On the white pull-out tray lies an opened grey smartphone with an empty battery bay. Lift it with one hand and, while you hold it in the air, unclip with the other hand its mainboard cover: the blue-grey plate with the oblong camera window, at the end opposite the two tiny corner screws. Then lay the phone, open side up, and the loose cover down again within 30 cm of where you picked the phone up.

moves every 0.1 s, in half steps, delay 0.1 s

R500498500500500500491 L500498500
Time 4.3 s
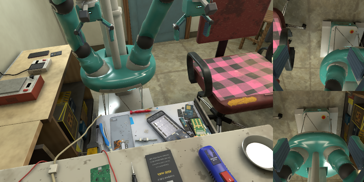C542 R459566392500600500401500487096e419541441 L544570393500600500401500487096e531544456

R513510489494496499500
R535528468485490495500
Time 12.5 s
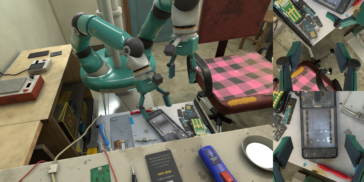C542 R509616347530582451414500449087e440561425 L530588360501599484421510560059e523555436

R505524493
R504518498
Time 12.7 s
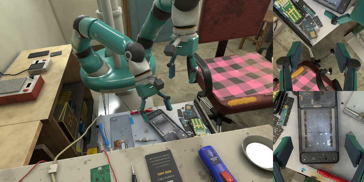C542 R510619346530582451414500449087e441563423 L530588360501599484421510560059e523555436

R502514498
R500508500
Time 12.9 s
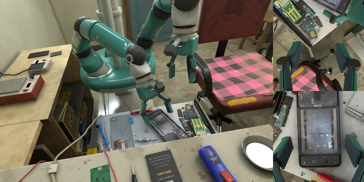C542 R510622345530582451414500449087e441564423 L530588360501599484421510560059e523555436

hold
hold
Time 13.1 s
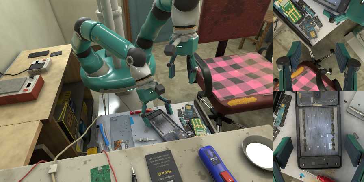C542 R510623345530582451414500449087e442564423 L530588360501599484421510560059e523555436

R500496500500500500477
hold
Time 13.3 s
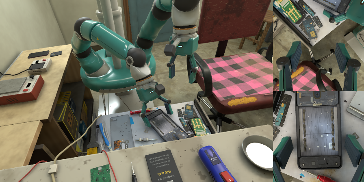C542 R510623345530582451414500449087e442564423 L530588360501599484421510560059e523555436

hold
hold
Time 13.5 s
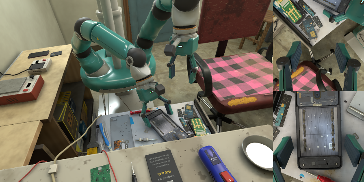C542 R510623345530582451414500449083e442564422 L530588360501599484421510560059e523555436

hold
hold
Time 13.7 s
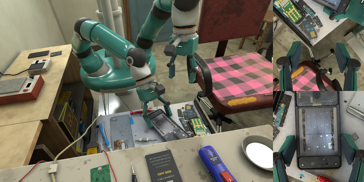C542 R510623345530582451414500449076e442564422 L530588360501599484421510560059e523555436

R498494502
R498476502
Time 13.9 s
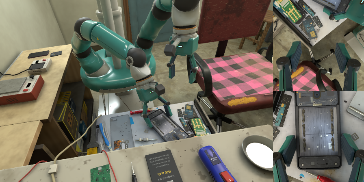C542 R510623345530582451414500449075e442564422 L530588360501599484421510560059e523555436

R498454504
R495440515496494500500
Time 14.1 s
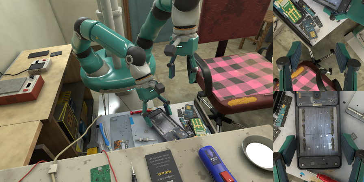C542 R510620345530582451414500449075e441564423 L530588360501599484421510560059e523555436

R489442531494488503500
R479452554492478503500
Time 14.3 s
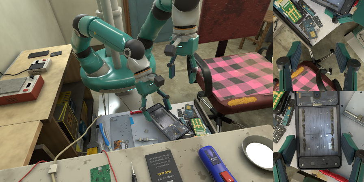C542 R510614347531581451416499446075e440561424 L530588360501599484421510560059e523555436

R473466573490472503500 L496498502
R470474579488470503500 L478504496
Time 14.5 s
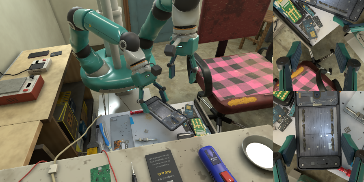C542 R507610353534580451421496439075e436555428 L530588360501599484421510560059e523555436

R470476579488468505500 L459514492498502500500
R473478569490472505500 L449524491
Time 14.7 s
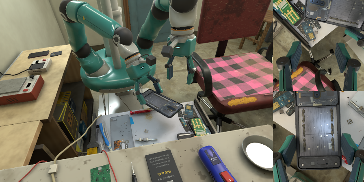C542 R504608362539578451428492431075e429548434 L527589359501599484421510560059e523555436

R479480554494478505500 L451530495
R489488531496488502500 L466532499
